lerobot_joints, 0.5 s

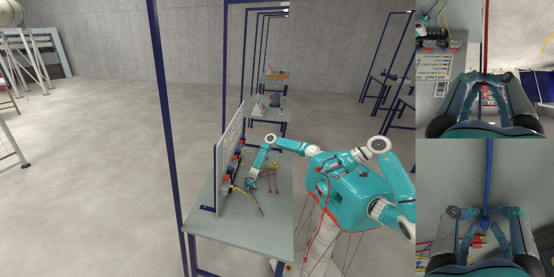R joints 65 72 -101 99 70 -59 93, 406 -459 15, 2 -24 -97, 73 -65 18, 33, tips 0 -21 121, 22 0 122, 0 25 123, -25 0 123. L joints 121 71 -47 97 109 -100 -6, 375 197 681, 60 -32 -73, -12 87 -48, 11, tips 0 8 120, 9 0 122, 0 -17 123, -16 0 123. Torso joints 481. Base. Camera 965 784 1230, -14 -86 -48, -98 18 -2
{"right_j1.pos": 65.3, "right_j2.pos": 72.1, "right_j3.pos": -100.7, "right_j4.pos": 98.8, "right_j5.pos": 69.9, "right_j6.pos": -58.6, "right_j7.pos": 93.0, "right_grip.pos": 26, "right_thumb_x.pos": 0.0, "right_thumb_y.pos": -21.0, "right_thumb_z.pos": 121.3, "right_index_x.pos": 22.0, "right_index_y.pos": 0.0, "right_index_z.pos": 121.8, "right_middle_x.pos": 0.0, "right_middle_y.pos": 25.0, "right_middle_z.pos": 122.6, "right_ring_x.pos": -25.4, "right_ring_y.pos": 0.0, "right_ring_z.pos": 122.7, "left_j1.pos": 121.3, "left_j2.pos": 70.8, "left_j3.pos": -46.5, "left_j4.pos": 97.2, "left_j5.pos": 108.8, "left_j6.pos": -100.2, "left_j7.pos": -5.6, "left_grip.pos": 9, "left_thumb_x.pos": 0.0, "left_thumb_y.pos": 8.0, "left_thumb_z.pos": 120.3, "left_index_x.pos": 8.9, "left_index_y.pos": 0.0, "left_index_z.pos": 121.8, "left_middle_x.pos": 0.0, "left_middle_y.pos": -16.6, "left_middle_z.pos": 122.8, "left_ring_x.pos": -16.4, "left_ring_y.pos": 0.0, "left_ring_z.pos": 122.7, "t1.pos": 480.7, "forward.pos": 0.0, "left.pos": 0.0, "turn_left.pos": 0.0}

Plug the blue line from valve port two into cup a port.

{"right_j1.pos": 65.5, "right_j2.pos": 71.9, "right_j3.pos": -100.7, "right_j4.pos": 99.3, "right_j5.pos": 69.7, "right_j6.pos": -59.1, "right_j7.pos": 93.7, "right_grip.pos": 30, "right_thumb_x.pos": 0.0, "right_thumb_y.pos": -24.5, "right_thumb_z.pos": 124.5, "right_index_x.pos": 23.5, "right_index_y.pos": 0.0, "right_index_z.pos": 124.0, "right_middle_x.pos": 0.0, "right_middle_y.pos": 23.4, "right_middle_z.pos": 123.7, "right_ring_x.pos": -22.8, "right_ring_y.pos": 0.0, "right_ring_z.pos": 123.8, "left_j1.pos": 121.4, "left_j2.pos": 70.7, "left_j3.pos": -46.6, "left_j4.pos": 97.1, "left_j5.pos": 108.7, "left_j6.pos": -100.3, "left_j7.pos": -5.7, "left_grip.pos": 0, "left_thumb_x.pos": 0.0, "left_thumb_y.pos": -16.4, "left_thumb_z.pos": 99.9, "left_index_x.pos": -27.6, "left_index_y.pos": 0.0, "left_index_z.pos": 84.9, "left_middle_x.pos": 0.0, "left_middle_y.pos": 23.2, "left_middle_z.pos": 86.7, "left_ring_x.pos": 23.4, "left_ring_y.pos": 0.0, "left_ring_z.pos": 87.5, "t1.pos": 480.4, "forward.pos": 0.0, "left.pos": 0.0, "turn_left.pos": 0.0}
